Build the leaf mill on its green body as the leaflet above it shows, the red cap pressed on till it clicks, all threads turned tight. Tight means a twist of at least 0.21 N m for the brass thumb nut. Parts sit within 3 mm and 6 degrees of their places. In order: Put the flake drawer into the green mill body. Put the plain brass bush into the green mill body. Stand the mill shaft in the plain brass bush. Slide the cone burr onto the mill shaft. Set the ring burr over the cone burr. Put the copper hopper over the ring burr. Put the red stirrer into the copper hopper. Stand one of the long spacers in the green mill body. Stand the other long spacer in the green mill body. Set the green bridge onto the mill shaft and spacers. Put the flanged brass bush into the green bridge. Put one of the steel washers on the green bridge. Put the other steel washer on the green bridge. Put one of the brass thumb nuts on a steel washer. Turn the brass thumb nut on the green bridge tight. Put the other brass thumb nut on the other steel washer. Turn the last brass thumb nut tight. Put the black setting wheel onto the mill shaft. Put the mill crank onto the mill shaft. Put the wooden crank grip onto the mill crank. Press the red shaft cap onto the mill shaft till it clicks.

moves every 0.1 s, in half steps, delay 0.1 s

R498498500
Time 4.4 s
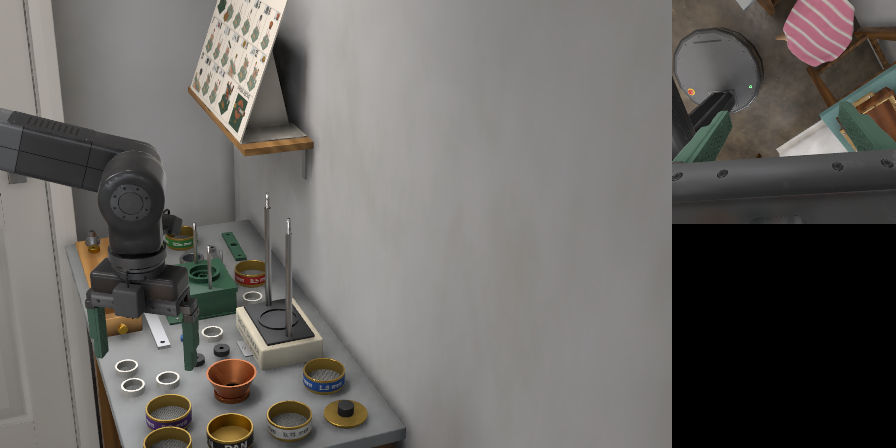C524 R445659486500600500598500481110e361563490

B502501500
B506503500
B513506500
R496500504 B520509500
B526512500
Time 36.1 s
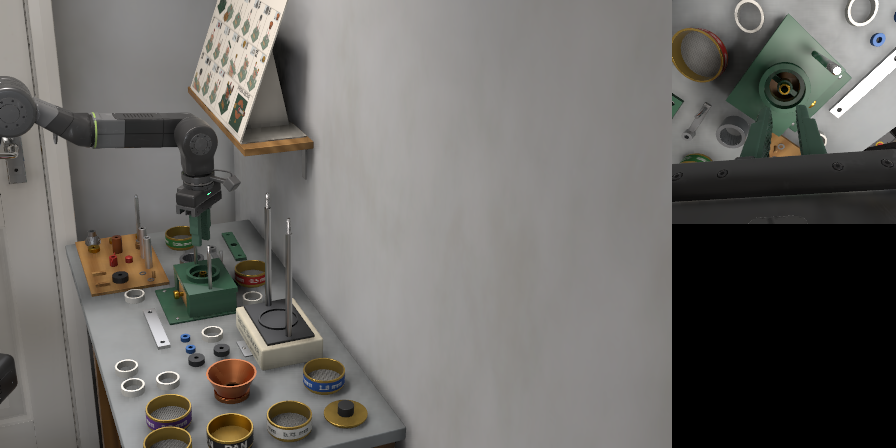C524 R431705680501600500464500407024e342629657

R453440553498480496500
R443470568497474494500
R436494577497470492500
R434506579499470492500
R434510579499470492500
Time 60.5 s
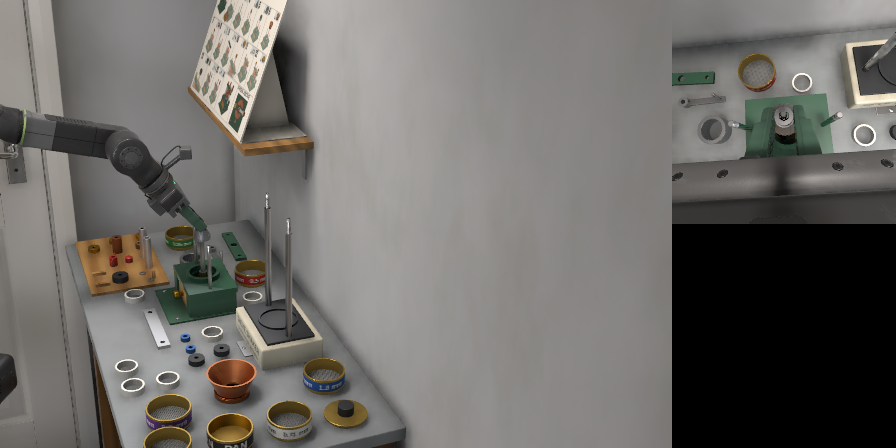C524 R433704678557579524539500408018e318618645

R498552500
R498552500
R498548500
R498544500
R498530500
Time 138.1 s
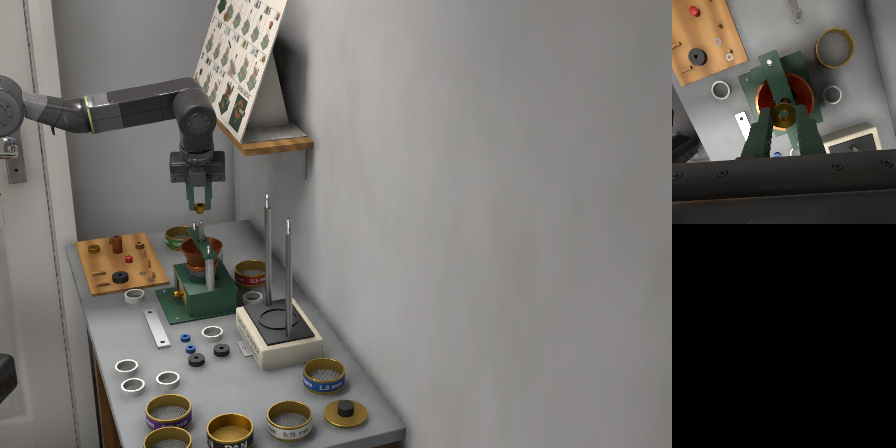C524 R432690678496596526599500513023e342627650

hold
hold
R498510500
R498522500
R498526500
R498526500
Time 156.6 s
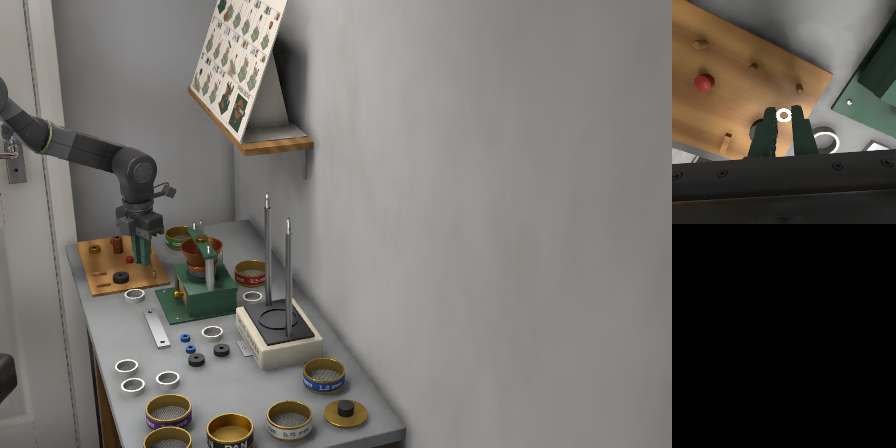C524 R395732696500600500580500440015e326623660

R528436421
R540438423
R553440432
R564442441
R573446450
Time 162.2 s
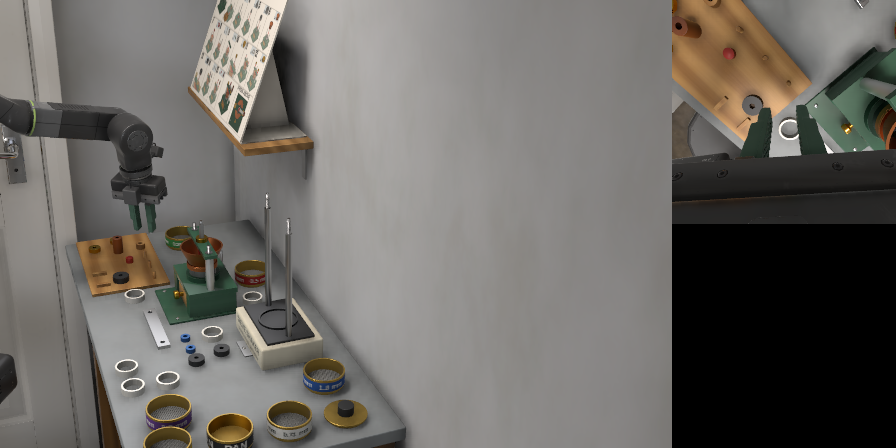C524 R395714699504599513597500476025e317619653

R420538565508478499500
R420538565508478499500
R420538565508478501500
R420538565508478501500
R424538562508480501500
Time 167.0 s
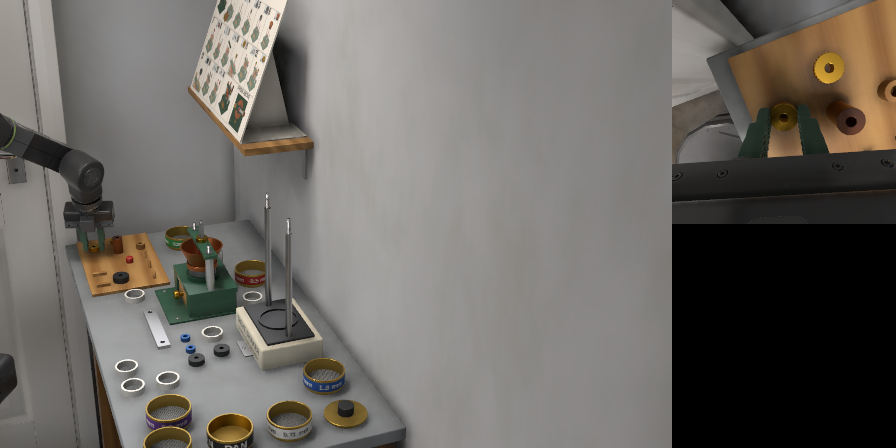C524 R358740730496597525599501514027e313621666

R534460442
R544456425
R548456419
R550456416
R552454418
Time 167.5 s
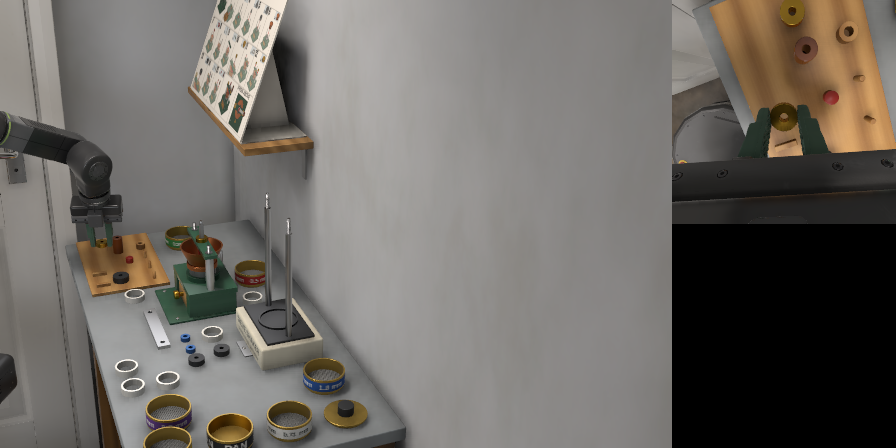C524 R370729711496596526599501514027e311618652

R558454422
R565456427
R569458432
R574458436
R578460440
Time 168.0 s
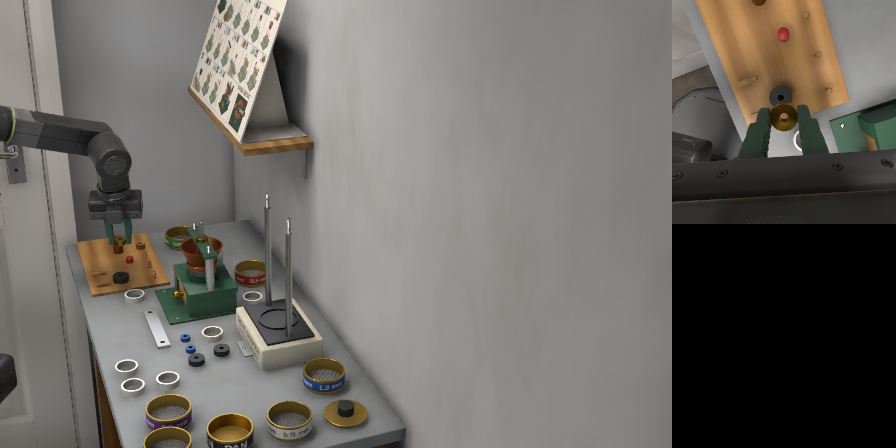C524 R388717691496596526599501514027e313617646

R581460443
R583462447
R585464451
R588464455
R588464457
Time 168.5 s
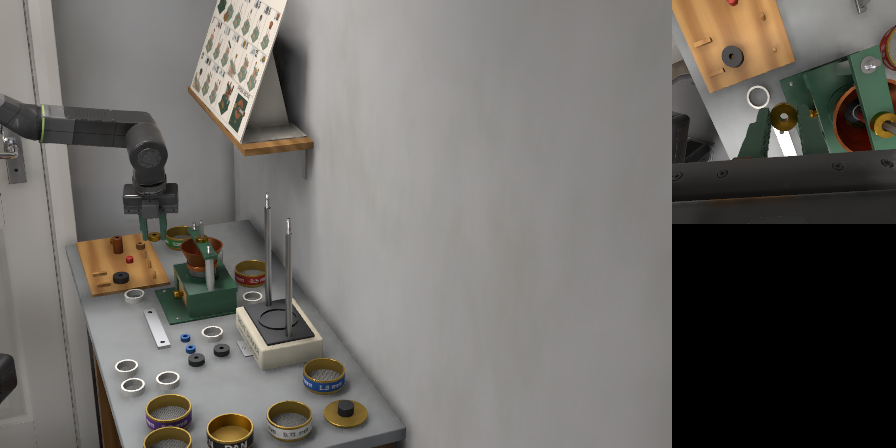C524 R412706676496597526599501514027e327621646

R588464459
R588466459
R582468461
R573472464
R546490477
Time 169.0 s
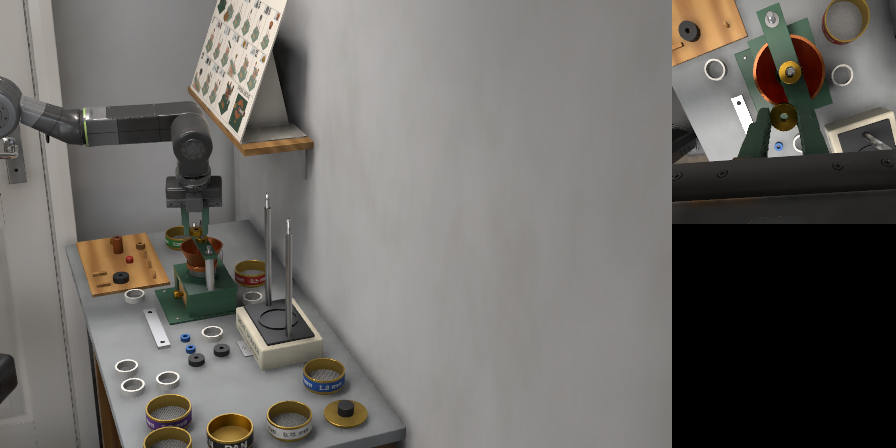C524 R435698665495597526599501514027e346628646

R519508490
R504508498
hold
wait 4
R498498502
hold
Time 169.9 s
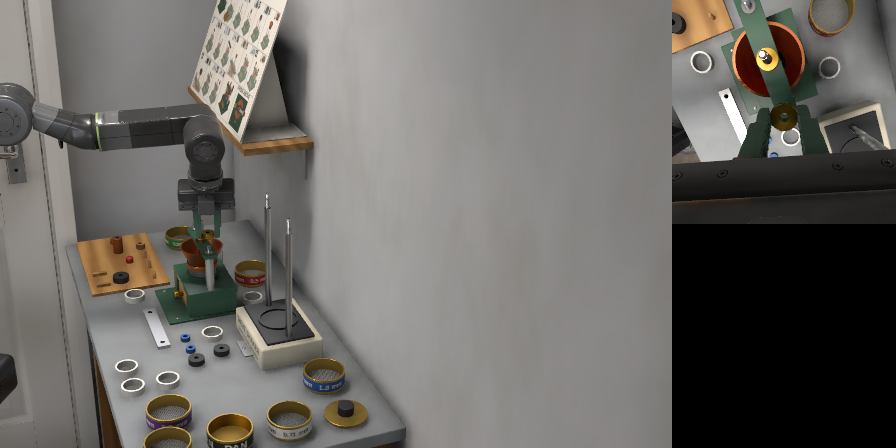C524 R438699664496597526599501514027e348630646

hold
hold
R498508500
R498516500
R498518500
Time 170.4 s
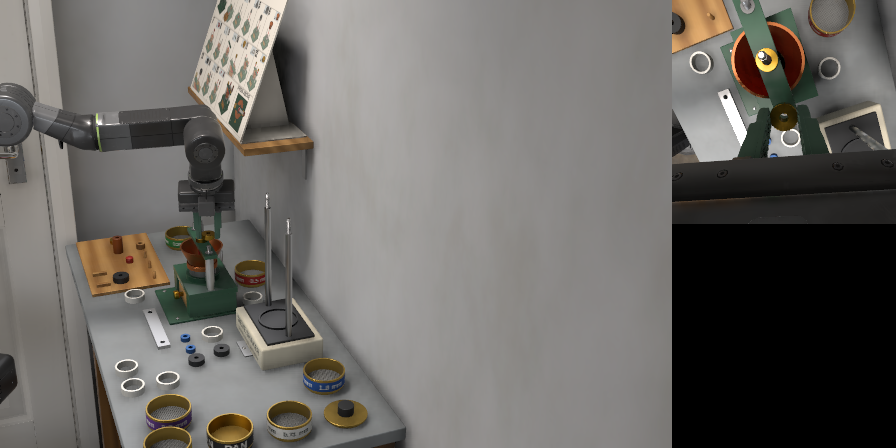C524 R438701664496597526599501514027e348630646

R498516500
R498512500
R498508500
R498504500
hold
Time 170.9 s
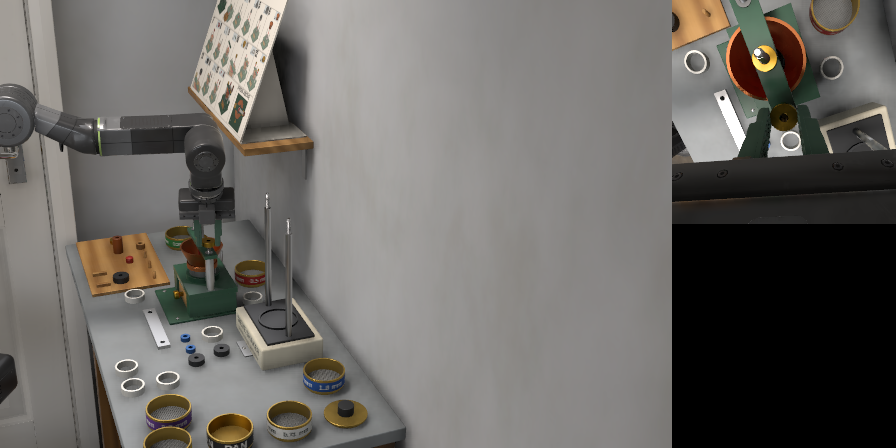C524 R438704664496597526599501514027e349630646

hold
R498502500
R498506500
R498508500
R498506500
hold
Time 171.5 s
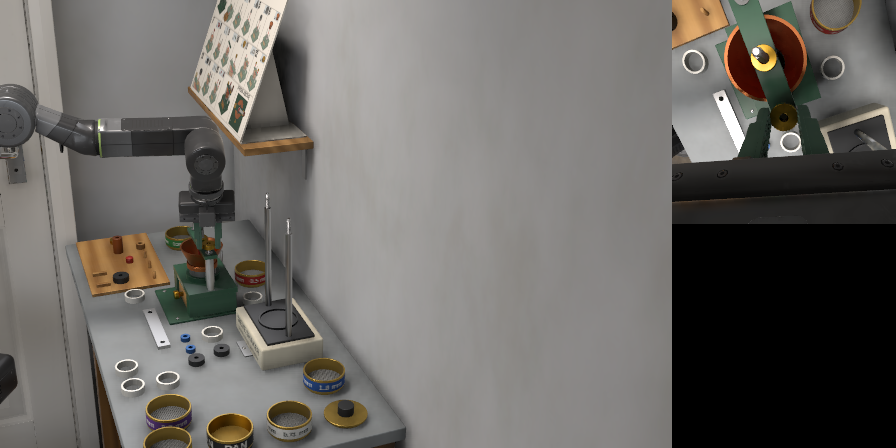C524 R438706664496597526599501514027e349630646

hold
R498502500500500500510
R498502500500500498508
hold
hold
R498498500496484500500
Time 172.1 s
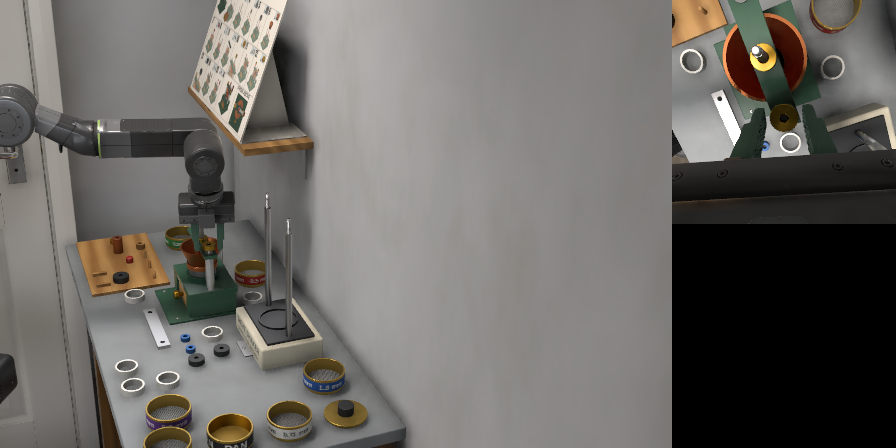C524 R438706664497597526599500514035e349630646

R496498498490452497500
R496500498485430494500
R496500498485424492500
R498502500487424491500
R498500500487424489500
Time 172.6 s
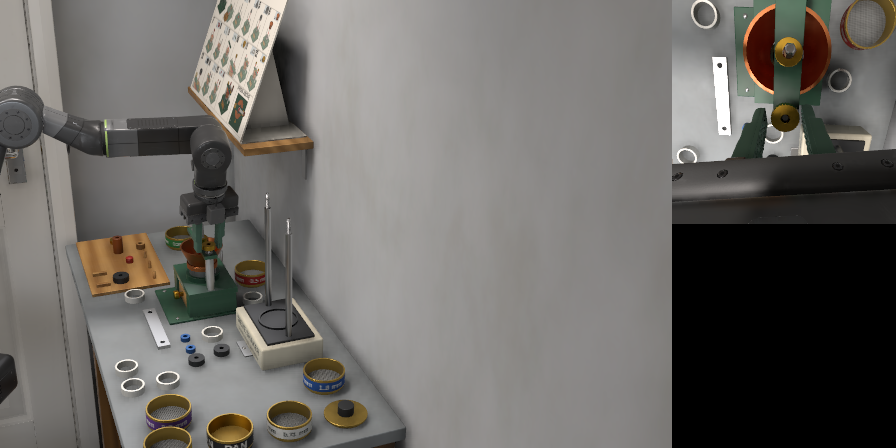C524 R438707664491599513582500557035e351632649

R500500498488424485500
R500498500492424485500
R500498500495442488500
R500500500497472494500
R498500500
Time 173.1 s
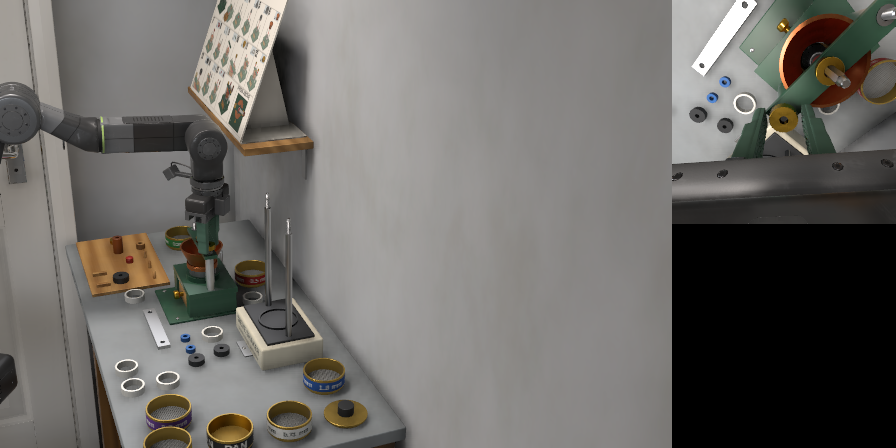C524 R438707664499600500528500596035e349631652

hold
hold
R498498500500500500495
hold
hold
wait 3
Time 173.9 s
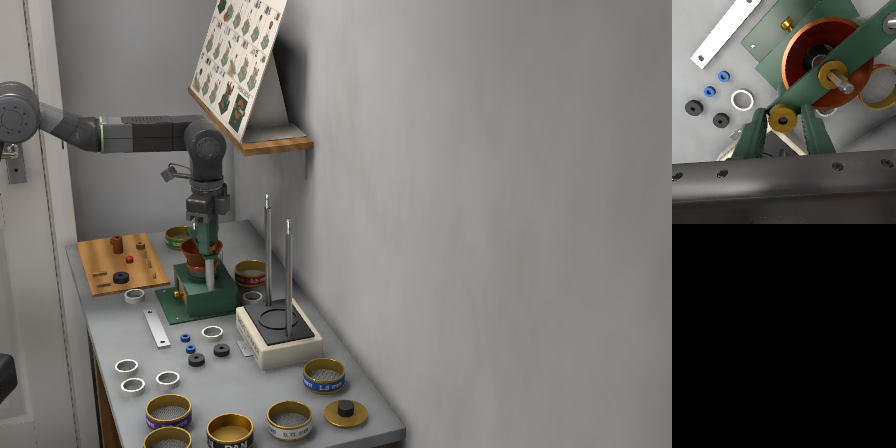C524 R438707664499600500525500597035e348631652

R498498498500500500495
hold
R498498500500500498495
hold
R498498500502526500495
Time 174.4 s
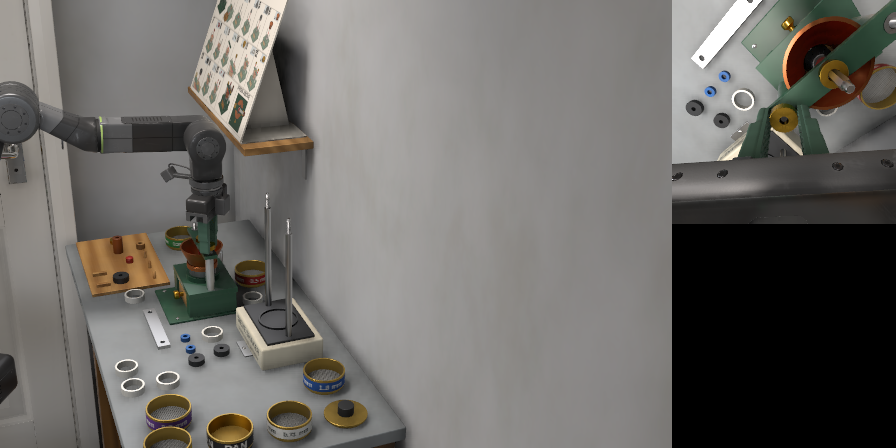C524 R438707664500600500525500597027e348631652

R498498500502570500500
R498498500500600500504
R498498500500608500500
R498498500500610500500
R498498500500610500500
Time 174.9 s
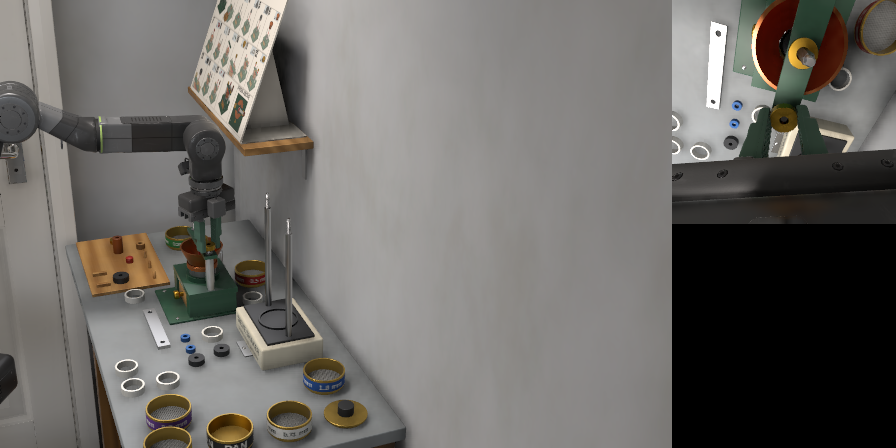C524 R438707664500600500586500552025e348631652

R498498500500610500500
R498498500500610500500
R498498500500610500500
R498498500500610500500
R498498500500610500500
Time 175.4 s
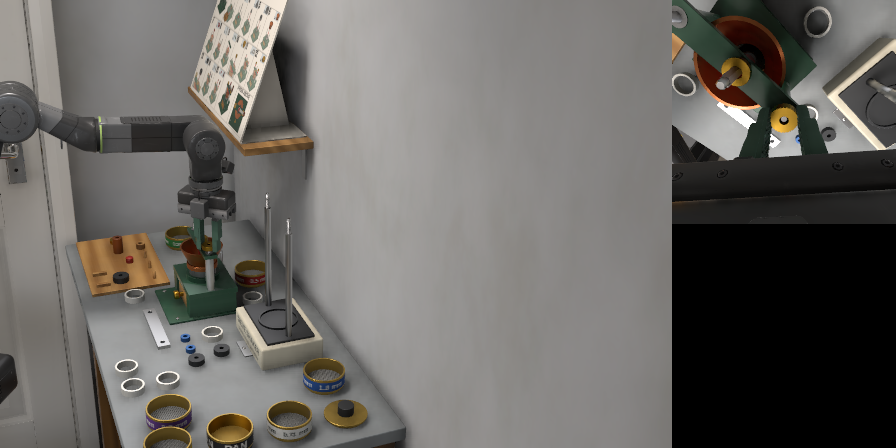C524 R438707664500600500587500451025e348631652

R498498500500610500500
R498498500500610500500
R498498500500610500500
R498498500500610500500
R498498500500610500500
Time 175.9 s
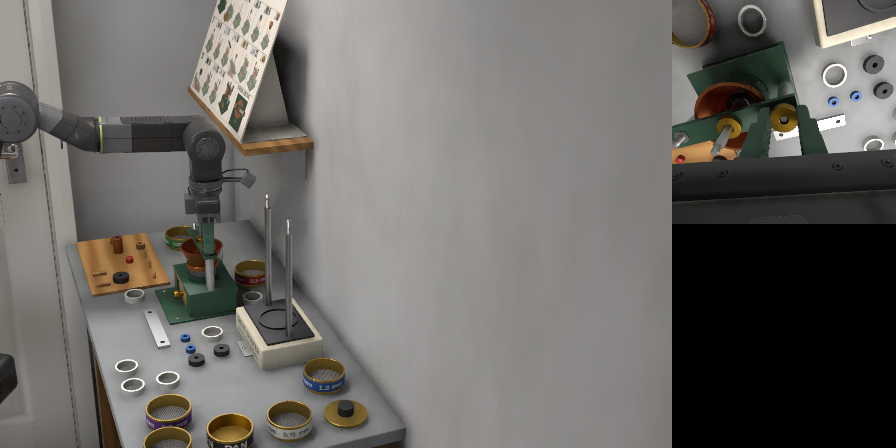C524 R438707664500600500511500401025e348631652

R498498500500610500500
R498498500500610500500
R498496500500610500500
R498496502500610500500
R498496502500610500500
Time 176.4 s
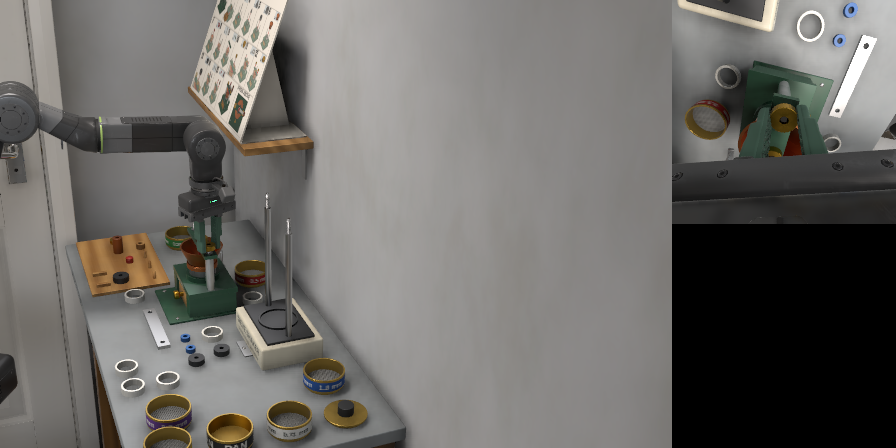C524 R438707664500600500413500451025e348631652

R498496502500610498500
R498496502500610498500
R498496502500608500500
R498496502500608500500
R498496502500610498500
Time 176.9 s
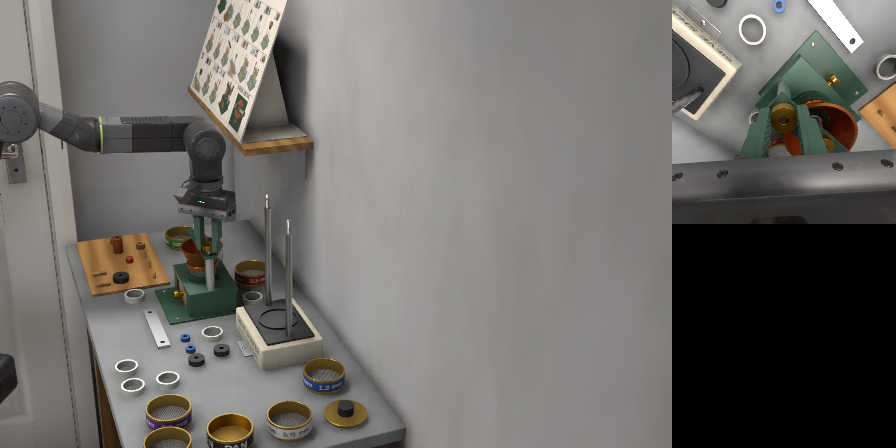C524 R438707664500600500409500542025e348631652

R498496502500586498500
R498496502500540500500
hold
hold
R498496502500500500510
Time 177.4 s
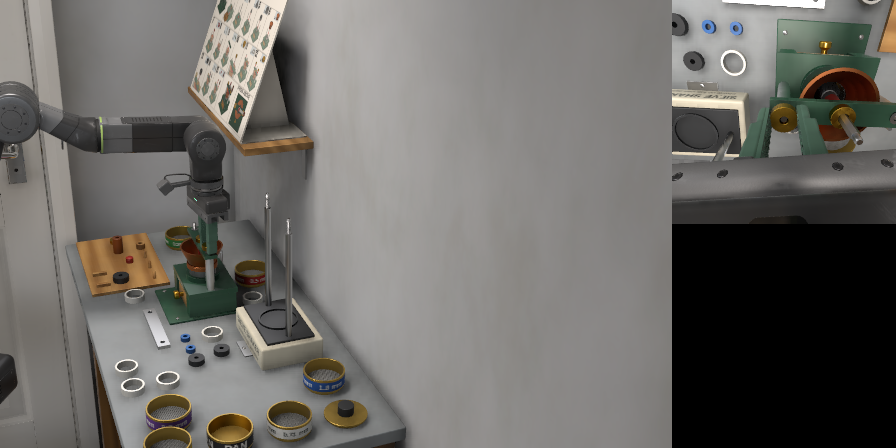C524 R438707664499600500449500586025e348631652

hold
hold
hold
hold
hold
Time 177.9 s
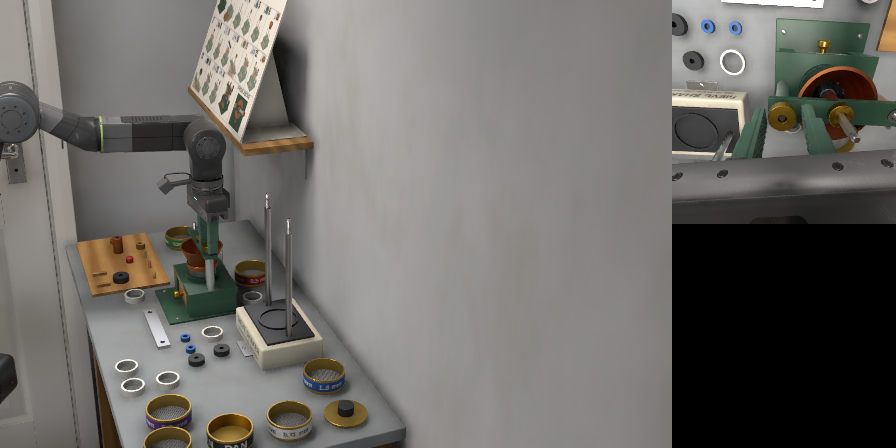C524 R438707664499600500449500586035e348631652

R498500498500492500500
R498500498500452498500
R498498498500412498500
R498498500500394500500
R498498500500390502500
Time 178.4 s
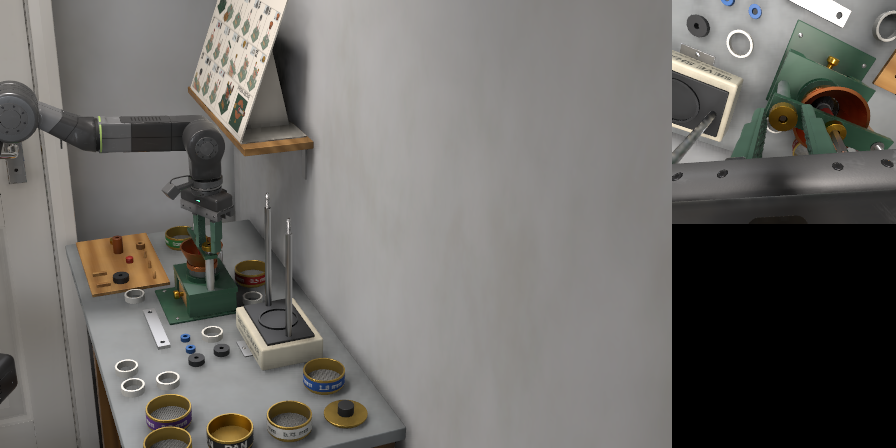C524 R438707664500600500411500545035e348631652

R498498500500390500500
R498498498500390500500
R498500498500390500500
R500500500500390500500
R498498500500390500500
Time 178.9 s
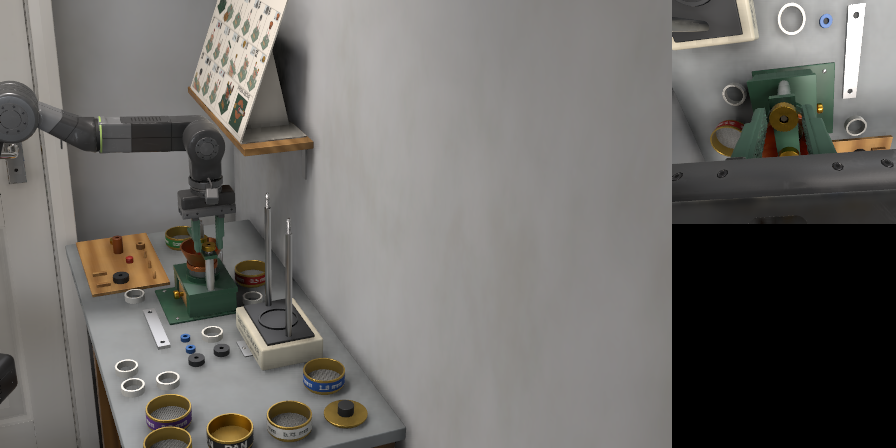C524 R438707664500600500411500454035e348631652

R498498500500390500500
R498498500500390500500
R498500500500390500500
R498500500500390500500
R498498498500390500500
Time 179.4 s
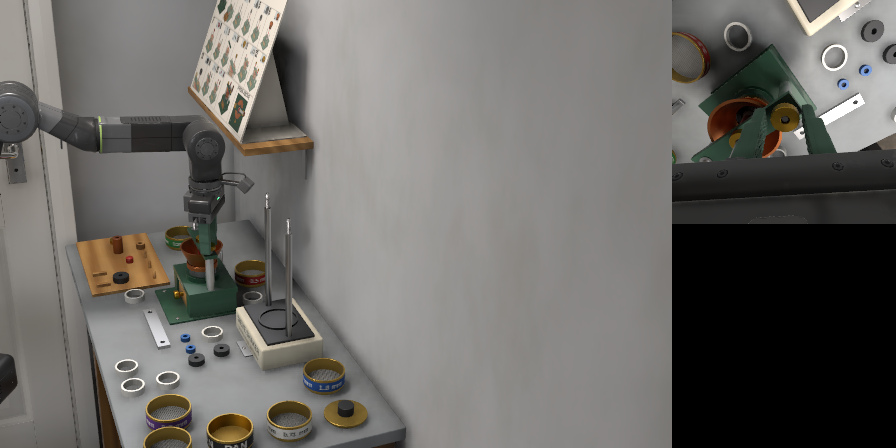C524 R438707664500600500497500400035e348630652

R498498498500390500500
R498498500500390500500
R498498500500390500500
R498498500500390500500
R498500500500390498500
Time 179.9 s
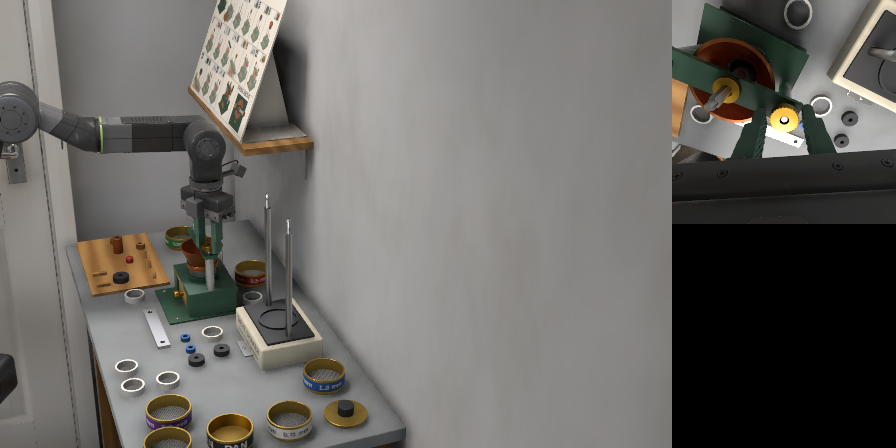C524 R438707664500600501586501448035e348631652

R498500500500390498500
R498498500500390500500
R498498500500390500500
R498498498500390498500
R498498498500390498500
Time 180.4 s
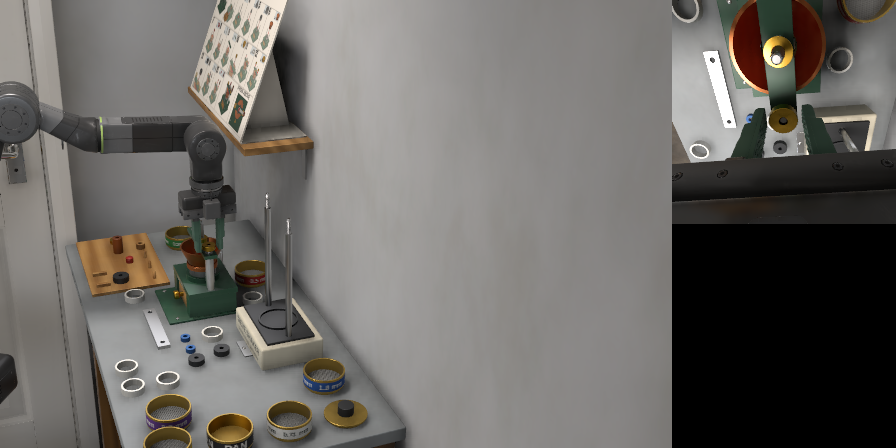C524 R438707664500600500581500558035e348631652

R498498500500390500500
R498500500500398500500
R498500500500436500500
hold
hold
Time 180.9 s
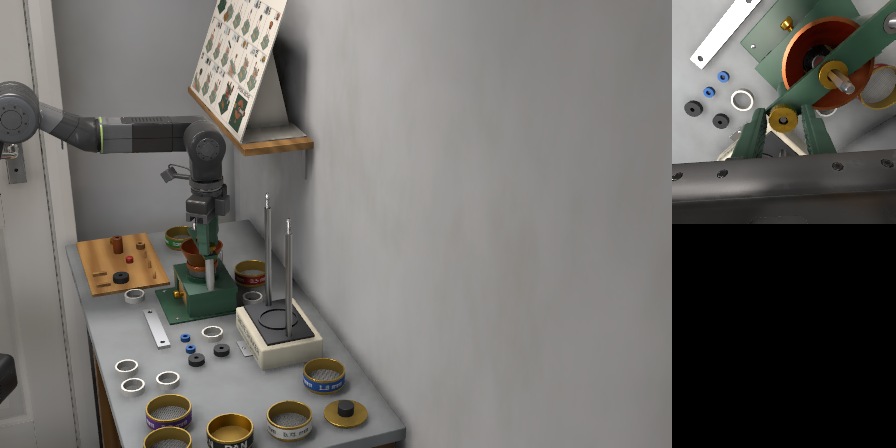C524 R438707664499600500524500597035e348631652

hold
R498498500500500500495
hold
hold
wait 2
R498498498500500498495
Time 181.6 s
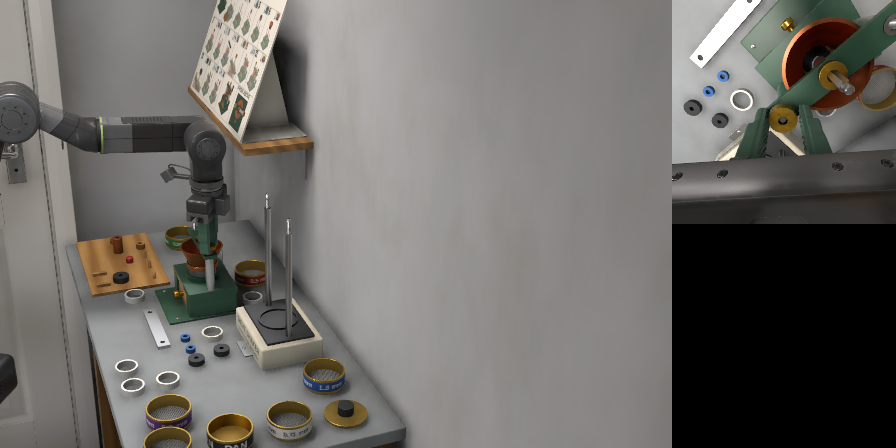C524 R438707664499600500524500597030e348631652

hold
R498498500500500500495
hold
R498498500500500500495
R498498500500526500500
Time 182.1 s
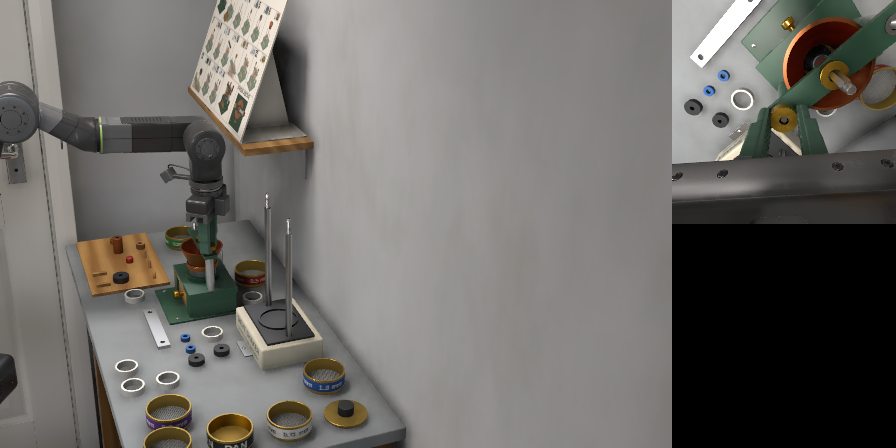C524 R438707664500600500524500597026e348631652

R498498500500570500504
R498498500500600500500
R498498500500608500500
R498498500500610500500
R498498500500610500500
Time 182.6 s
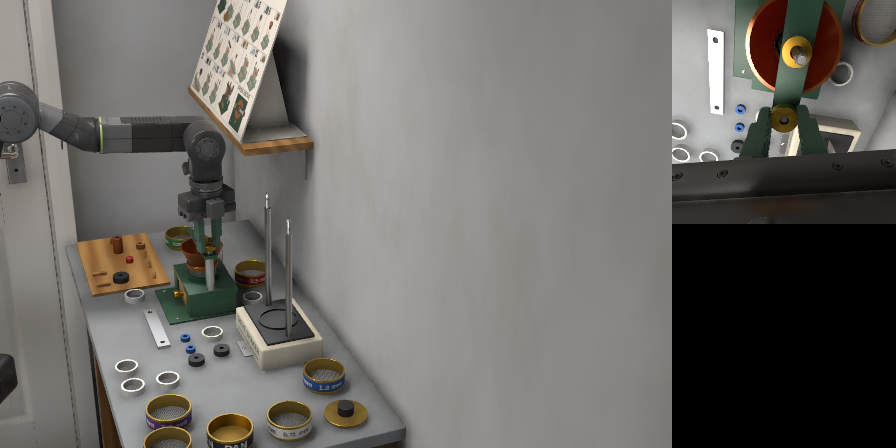C524 R438707664500600500590500543025e348631652

R498498500500610500500
R498498500500610500500
R498498500500610500500
R498498500500610500500
R498498500500610500500
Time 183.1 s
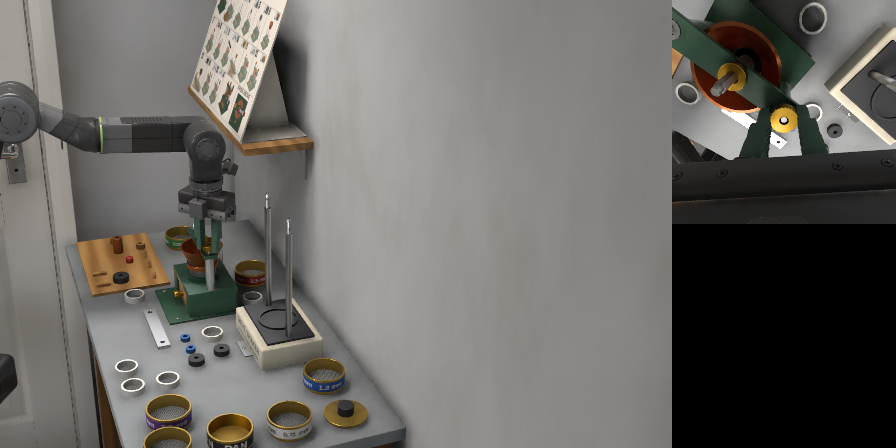C524 R438707664500600500588500452025e348631652

R498498500500610500500
R498498500500610500500
R498498500500610500500
R498496500500610500500
R498496500500612500500
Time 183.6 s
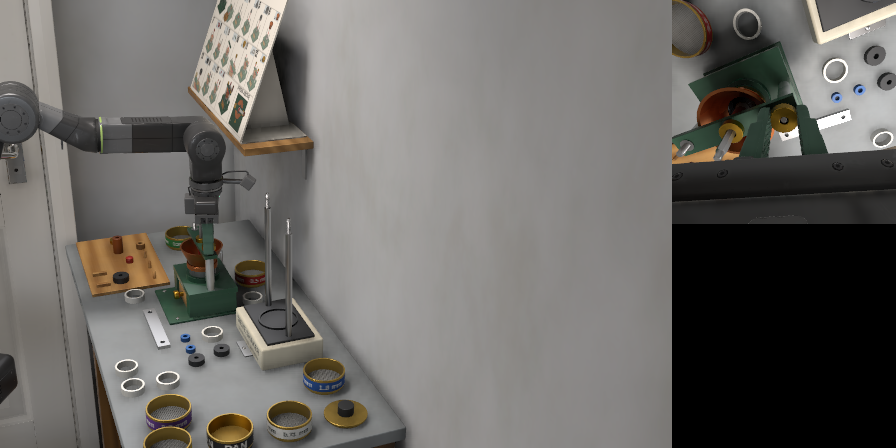C524 R438707664500600500491500400025e348631652

R498496500500612500500
R498496500500610500500
R498496500500610500500
R498496502500610500500
R498496502500610500500
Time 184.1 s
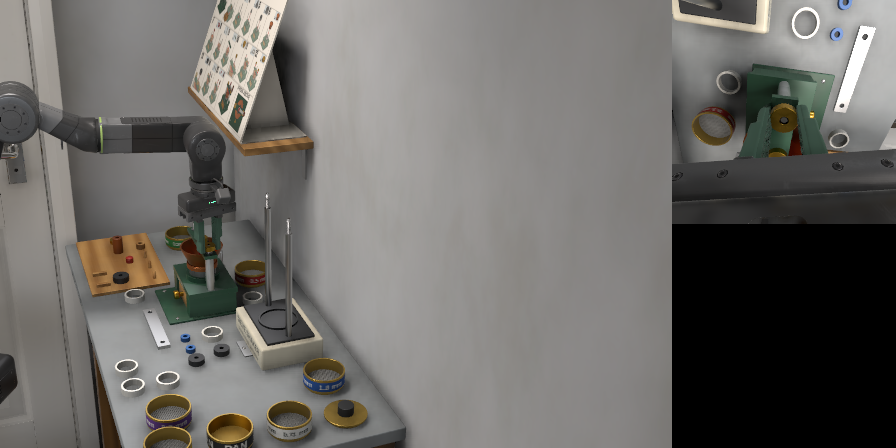C524 R438707664500600500408500460025e348631652

R498496502500610500500
R498496502500610500500
R498496502500610500500
R498496502500610500500
R498496502500610500500
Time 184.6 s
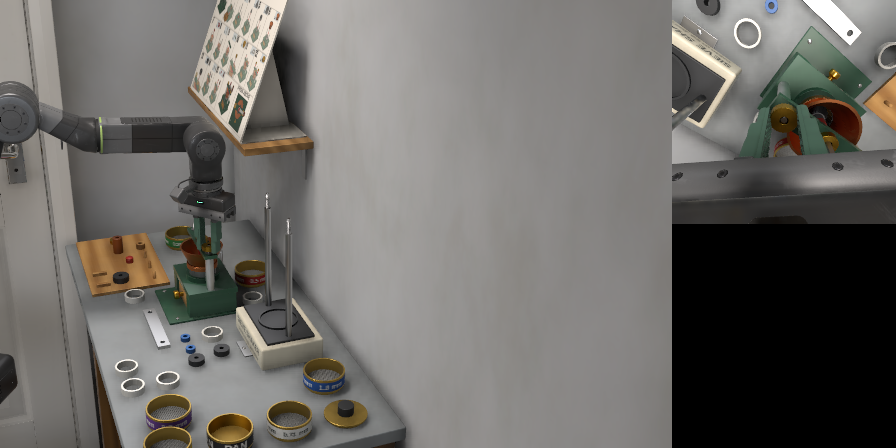C524 R438708664500600500420500560025e348631652

R498496502500584500500
R498496502500540500500
hold
hold
R498496502500500500510
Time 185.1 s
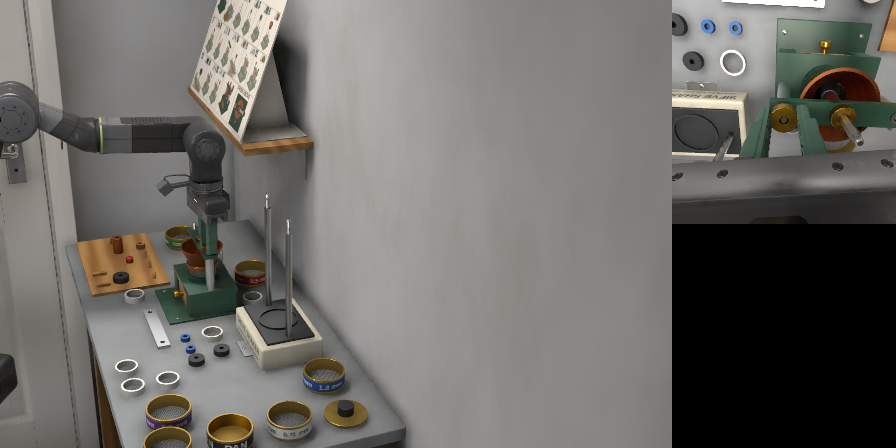C524 R438708664500600500449500586025e348631652

hold
R498496502500498500500
hold
R498500498500492500500
R498500498500452500500
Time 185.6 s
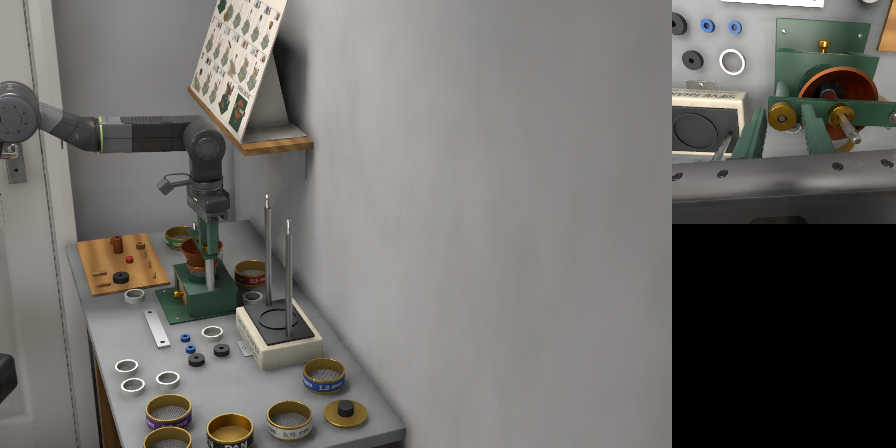C524 R438707664500600500447500585035e348631652

R498498498500410500500
R498498500500394500500
R498498500500392500500
R498498500500390500500
R498500498500390500500
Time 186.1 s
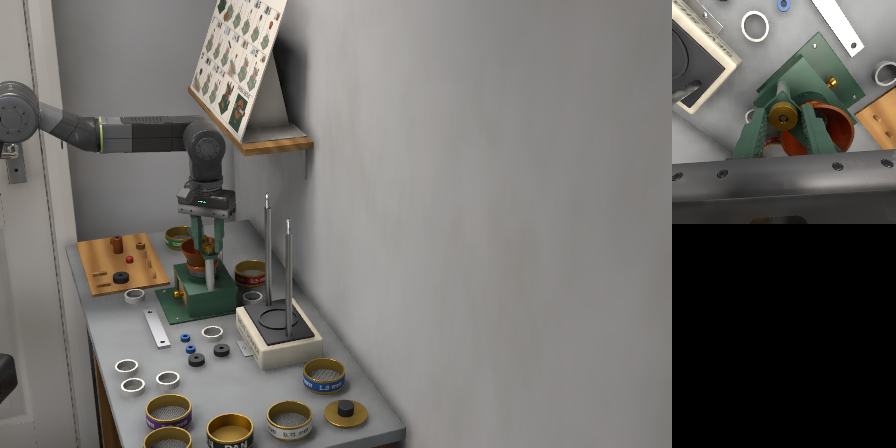C524 R438707664500600500400500505035e348631652

R498500498500390500500
R498498500500390500500
R498498500500390500500
R498498500500390500500
R498498500500390500500
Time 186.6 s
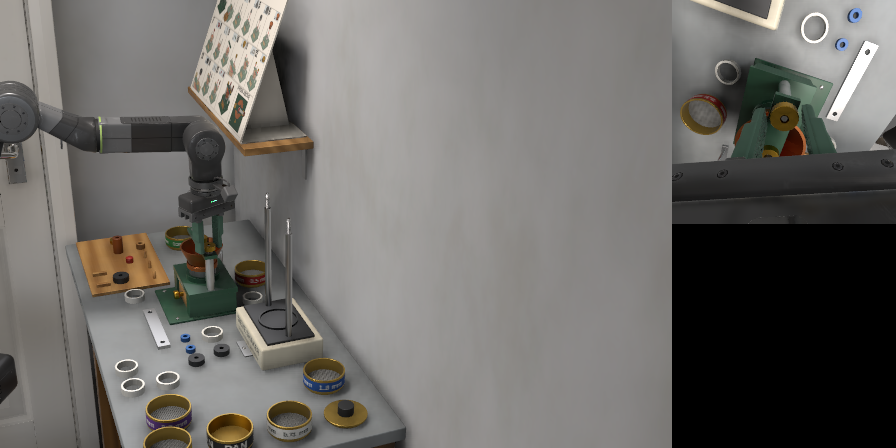C524 R438707664500600500447500415035e348631652

R498498500500390500500
R498500498500390500500
R498500498500390500500
R498498500500390500500
R498498500500390500500
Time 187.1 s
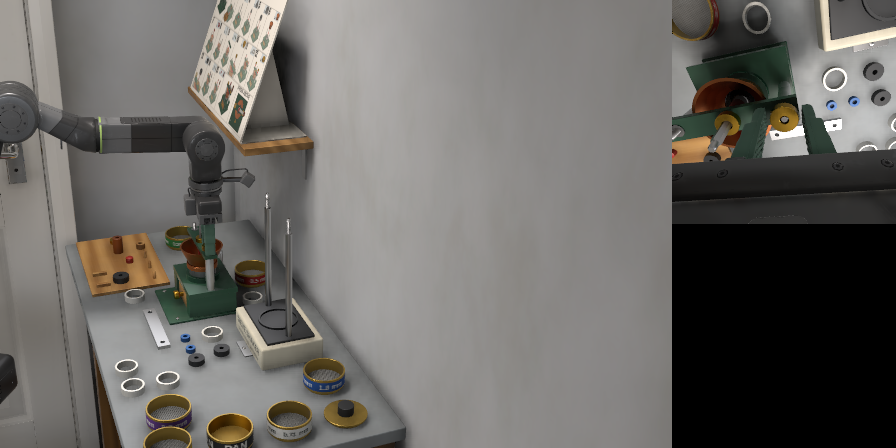C524 R438707664500600500538500408035e348631652

R498500500500390500500
R498500500500390500500
R498498500500390500500
R498498500500390498500
R498498500500390498500
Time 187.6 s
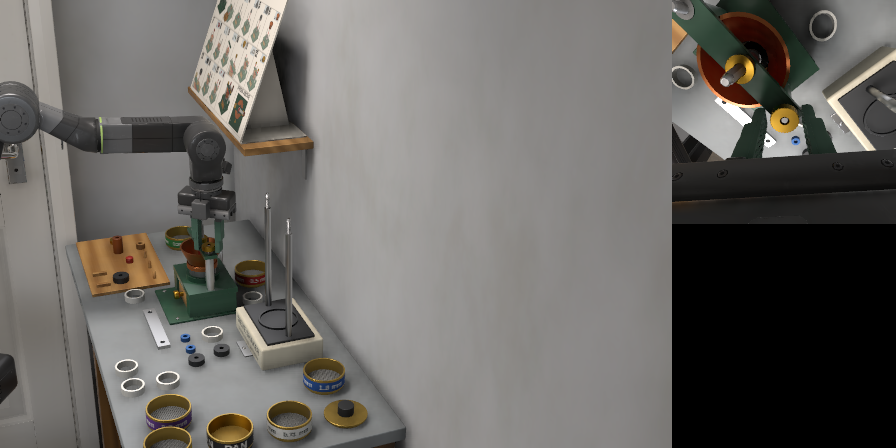C524 R438707664500600500599501488035e348631652

R498498498500390500500
R498498498500390500500
R498498500500390500500
R498498500500390500500
R500500500500398500500
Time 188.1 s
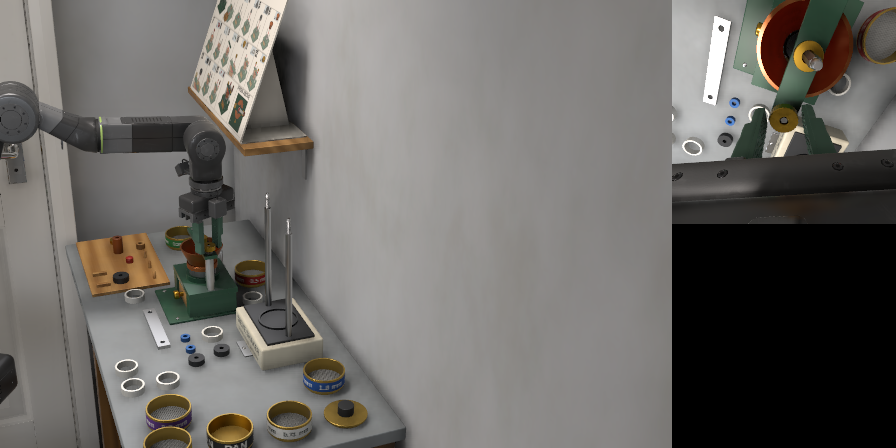C524 R438707664499600500550500586035e348631652

R498500500500436498500
R498498500
hold
hold
R498500498500500500495
hold
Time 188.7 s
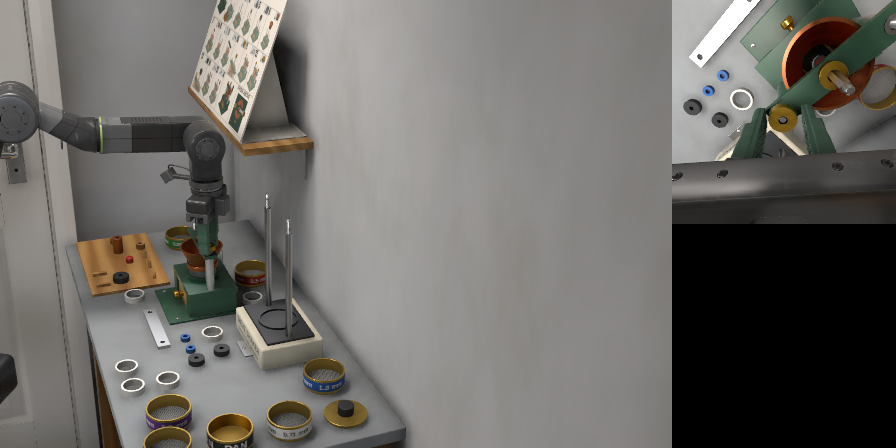C524 R438708664500600500524500597035e348631652

R498498500
hold
R498498500500500500495
hold
R498498500500500500495
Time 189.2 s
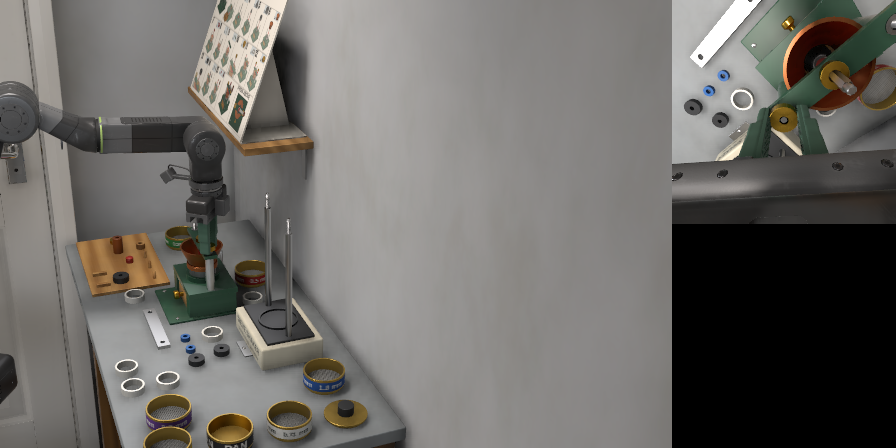C524 R438707664500600500524500597026e348631652

hold
R498498500500508500495
R498498500500548500500
R498498500500588500500
R498498500500606500504
